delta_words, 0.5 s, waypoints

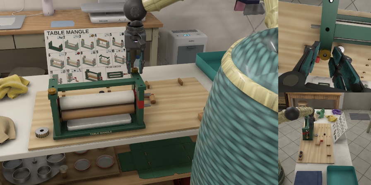R -8 473 1054, 1 100 0, -100 1 -5, 33. Base. Camera 706, 1 49 87, 100 -2 0

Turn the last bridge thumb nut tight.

R left 1 ccw 22
